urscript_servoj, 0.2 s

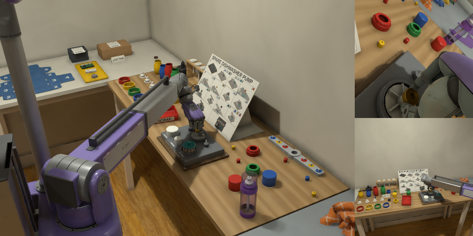R joints -50 87 275 -32 -106 120, 581 482 924, 1 1 -100, 29 -96 0, 3, tips 14 30 122, 15 64 123, 7 32 70, -8 29 64, -17 31 57. Torso joints 662. Base. Camera 101 -940 1856, 23 84 -50, 96 -29 -5
servoj([-0.8782, 1.5229, 0.275, -0.5531, -1.8555, 2.0885])
rq_move(246)
set_thumb([0.014, 0.030, 0.122])
set_index([0.015, 0.064, 0.123])
set_middle([0.007, 0.032, 0.070])
set_ring([-0.008, 0.029, 0.064])
set_little([-0.017, 0.031, 0.057])
set_torso([0.662])
set_base([0.000, 0.000, 0.0000])

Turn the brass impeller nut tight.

servoj([-0.8730, 1.5234, 0.283, -0.5324, -1.8916, 2.1337])
rq_move(244)
set_thumb([0.015, 0.029, 0.122])
set_index([0.015, 0.065, 0.123])
set_little([-0.017, 0.031, 0.058])
